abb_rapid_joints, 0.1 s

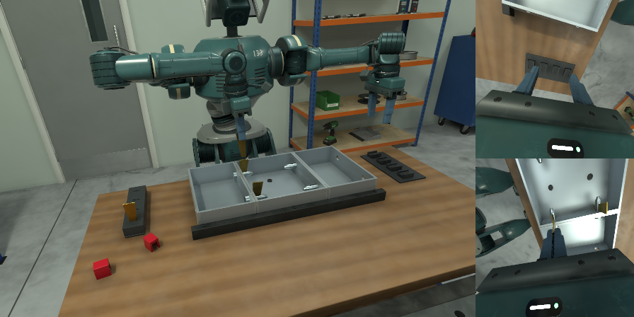R joints 103 32 -92 123 -77 85 1, 331 -63 174, 0 6 -100, 100 -1 0, 2. L joints 94 80 -80 116 -83 101 -52, 372 365 187, 1 -1 -100, -100 0 -1, 60. Torso joints 349. Base. Camera 1100 -258 489, -87 20 -44, 25 97 -5
T_ROB_R: MoveAbsJ [103.3,31.9,-91.7,123.1,-77.5,84.8,1.2], vmax, fine, tool0;
T_ROB_R: g_MoveTo 1.8;
T_ROB_L: MoveAbsJ [93.7,79.5,-80.1,116.4,-83.3,101.1,-52.3], vmax, fine, tool0;
T_ROB_L: g_MoveTo 59.9;
Set_torso [348.7];
Set_base [0.0,0.0,0.0];

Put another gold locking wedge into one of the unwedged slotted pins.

T_ROB_R: MoveAbsJ [103.0,22.2,-91.3,117.7,-77.9,83.0,5.5], vmax, fine, tool0;
T_ROB_R: g_MoveTo 0.0;
T_ROB_L: MoveAbsJ [93.7,79.5,-80.1,116.4,-83.2,101.1,-52.4], vmax, fine, tool0;
Set_base [-0.1,0.2,0.0];
